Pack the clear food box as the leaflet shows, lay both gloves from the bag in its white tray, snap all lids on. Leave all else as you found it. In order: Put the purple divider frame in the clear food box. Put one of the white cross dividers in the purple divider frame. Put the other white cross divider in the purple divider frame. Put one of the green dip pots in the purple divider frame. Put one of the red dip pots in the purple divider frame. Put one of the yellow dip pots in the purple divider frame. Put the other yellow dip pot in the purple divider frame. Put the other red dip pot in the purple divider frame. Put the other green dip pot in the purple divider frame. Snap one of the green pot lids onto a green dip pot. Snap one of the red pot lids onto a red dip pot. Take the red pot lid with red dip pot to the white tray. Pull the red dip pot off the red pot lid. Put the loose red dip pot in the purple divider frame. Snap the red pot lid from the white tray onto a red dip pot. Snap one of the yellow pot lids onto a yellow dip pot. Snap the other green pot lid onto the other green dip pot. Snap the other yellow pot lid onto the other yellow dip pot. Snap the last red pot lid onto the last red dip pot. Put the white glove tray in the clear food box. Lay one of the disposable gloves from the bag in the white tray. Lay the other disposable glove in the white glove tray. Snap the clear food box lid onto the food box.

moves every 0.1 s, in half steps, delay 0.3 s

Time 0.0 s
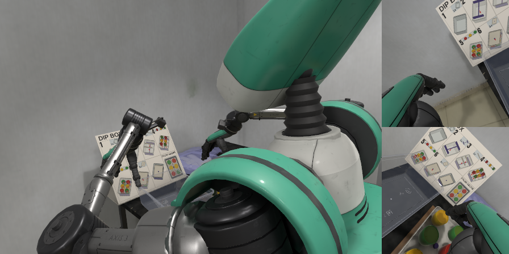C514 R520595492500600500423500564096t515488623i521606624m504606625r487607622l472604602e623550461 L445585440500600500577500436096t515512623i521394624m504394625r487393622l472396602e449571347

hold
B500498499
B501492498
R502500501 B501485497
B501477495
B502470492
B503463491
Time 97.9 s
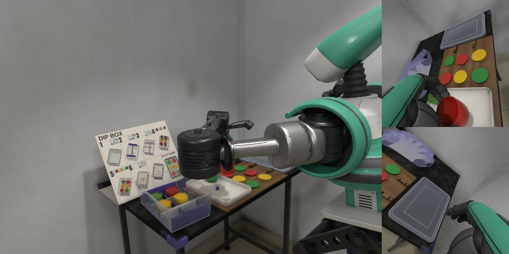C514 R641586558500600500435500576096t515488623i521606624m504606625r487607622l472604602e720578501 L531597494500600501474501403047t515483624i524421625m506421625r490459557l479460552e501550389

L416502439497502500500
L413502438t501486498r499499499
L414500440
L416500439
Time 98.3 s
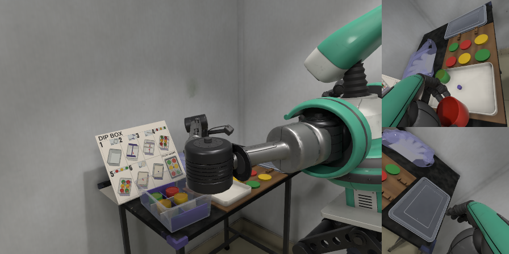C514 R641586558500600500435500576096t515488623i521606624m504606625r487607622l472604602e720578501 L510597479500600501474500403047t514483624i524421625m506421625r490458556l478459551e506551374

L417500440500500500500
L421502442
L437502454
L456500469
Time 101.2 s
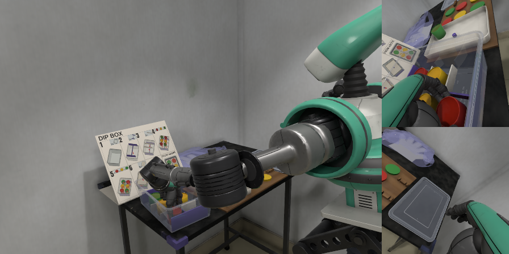C514 R641586558500600500435500576096t515488623i521606624m504606625r487607622l472604602e720578501 L478625458500600500474500404047t514483624i524422625m506421625r489457556l478458551e510554367

Lt500501500i500498500m500498500
Lt500501500m500498500
L500498500
L500474500
L499444501t500501500m500501500r500500503l500501503
L501418504r500501503
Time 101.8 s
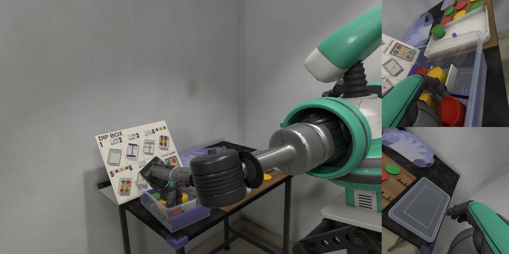C514 R641586558500600500435500576096t515488623i521606624m504606625r487607622l472604602e720578501 L478625458500600500474500404052t515486624i524419625m506419625r489457556l478458551e510554367

L505406509r500502507l501502506
L518424535r500501504
L532452566r500500504l500500503
L542478586r500500502l500500502
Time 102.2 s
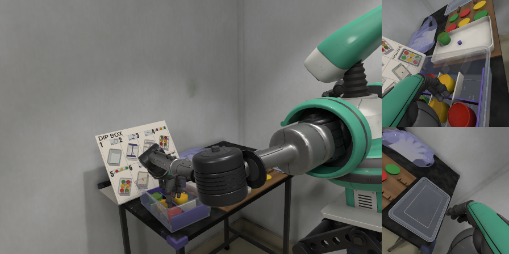C514 R641586558500600500435500576096t515488623i521606624m504606625r487607622l472604602e720578501 L478612459500600500474500404052t515487624i524419625m506419625r490458559l478460554e510553365

L546494593r500500502
L547502595r500500502
L546502593l501500501e475504568
L547502592r500501501
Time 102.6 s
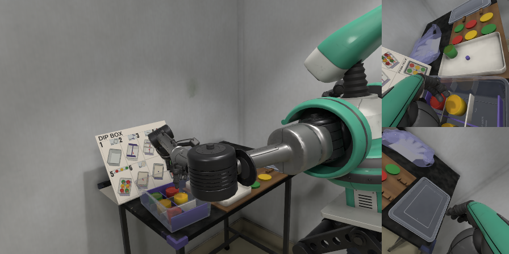C514 R641586558500600500435500576096t515488623i521606624m504606625r487607622l472604602e720578501 L486603473500600500473500404052t515487624i524419625m506419625r490459564l478461558e507553371

L546500593
L547502592500500503500
L546502593
L547502592
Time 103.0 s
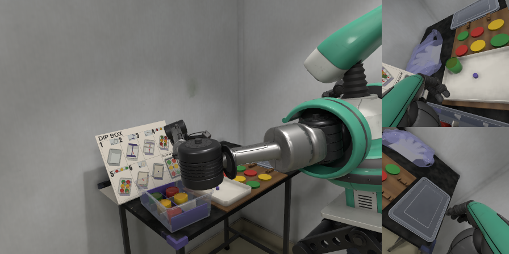C514 R641586558500600500435500576096t515488623i521606624m504606625r487607622l472604602e720579501 L496604493501600499474500404052t515487624i524419625m506419625r490460566l479461559e502555386

L547502592e502498587
L546502590e508496587
L545500589e512498586
L536502570
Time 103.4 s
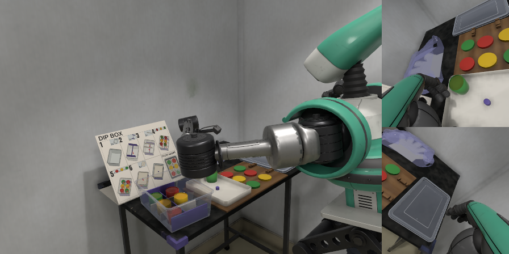C514 R641586558500600500435500576096t515488623i521606624m504606625r487607622l472604602e720578501 L507604513500600499474499404052t515487624i524419625m506419625r490460566l479461559e501556405

L524500551
L513498526
L504500507
L499500499
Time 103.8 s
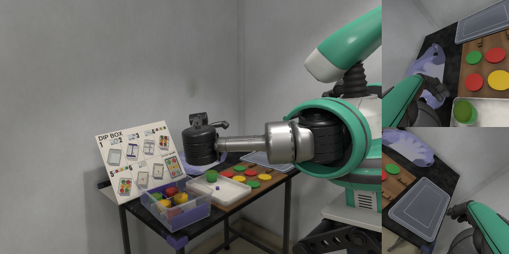C514 R641586559500600500435500576096t515488623i521606624m504606625r487607622l472604602e720579501 L516605530500600499473499404052t515487624i524419625m506419625r490460566l479461559e503556422

hold
L500502500t500502500i500499500m500498500
L500522500t500506500i500495500m500494500
L500546497
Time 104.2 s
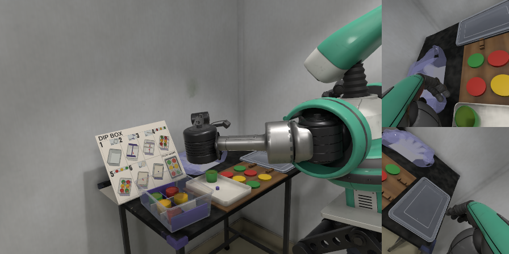C514 R641586558500600500435500576096t515488623i521606624m504606625r487607622l472604602e720578501 L517605532500600499474499404052t515487624i524419625m506419625r490460566l479461559e504556426

L500560497501498499500
L500560497
L500554497
L501546499e504512502
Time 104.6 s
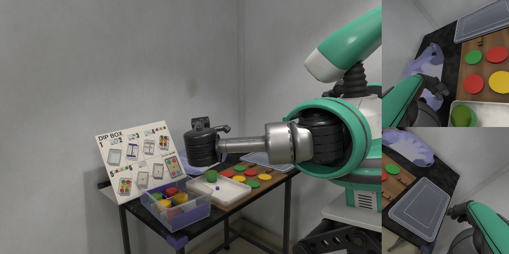C514 R641586558500600500435500576096t515488623i521606624m504606625r487607622l472604602e720578501 L517611532500600500474499404062t515492624i524415625m506414625r490460566l479461559e504558426

L501530499
hold
hold
hold
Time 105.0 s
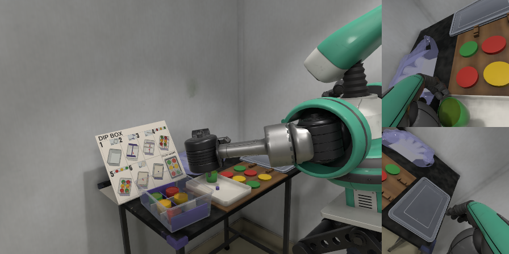C514 R641586558500600500435500576096t515488623i521606624m504606625r487607622l472604602e720578501 L517622531500600500475500403063t515492624i524414625m506413625r490460566l479461559e505563425

Lt500495500i500504500m500504500
Lt500489500i500510500m500510500
Lt500488500i500512500m500512500
Lt500496500i499501500m500501500
Lt501492499i499502499m500501499r500500498l500500499
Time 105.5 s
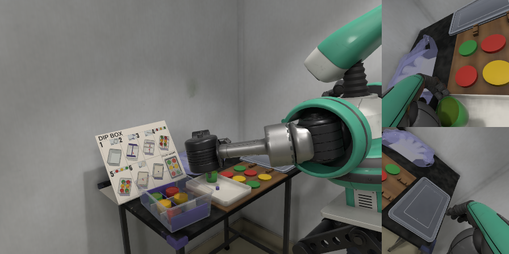C514 R641586558500600500435500576096t515488623i521606624m504606625r487607622l472604602e720578501 L517623531500600500475500403059t515490624i524417625m506416625r490460566l479461559e505563425

Lt501486498i499504499m500504498r500500497l501500497
L500490500i499507499m500506498
L500466500t501486498i499509499m500508499r500500497l501499497
L500438500r500500497
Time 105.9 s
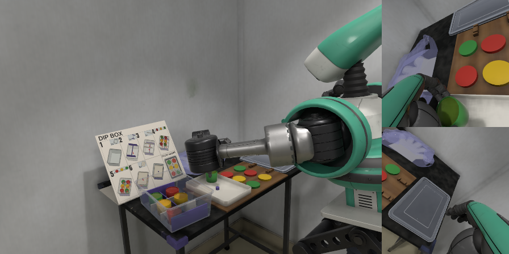C514 R641586558500600500435500576096t515488623i521606624m504606625r487607622l472604602e720578501 L517623531500600500475500403049t515485624i524421625m506420625r490460565l479461559e505563425

L500414500l500500498
L497404494r500499497l500500498
L491408475e489460475
L484428452r500499497l500499498e486466454
